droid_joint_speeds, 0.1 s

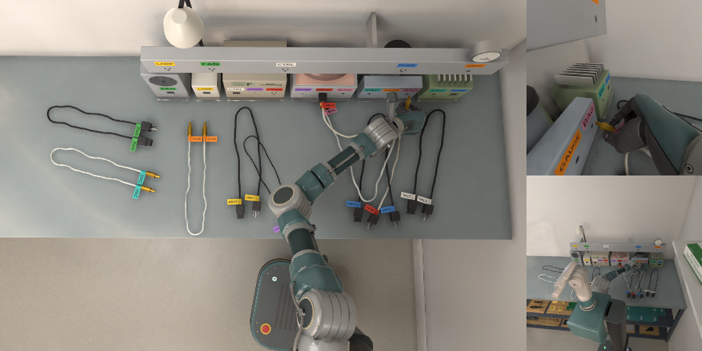R joints 26 39 127 79 -51 -38 58, -160 -779 895, -3 -63 -78, -99 -6 9, 4, tips 21 32 124, 16 56 126, 7 45 62, -10 43 56, -22 42 51. Torso joints 759. Base. Camera 224 -318 2125, 2 -13 -99, -98 -18 0

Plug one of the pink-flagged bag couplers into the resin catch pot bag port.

[0.00, 0.00, 0.00, 0.00, 0.00, 0.00, 0.00, 1.00, 0.000, 0.000, 0.000, 0.000, 0.000, 0.000, 0.000, 0.000, 0.000, 0.000, 0.000, 0.000, 0.000, 0.000, 0.000, 0.000, 0.000, 0.000, 0.00]
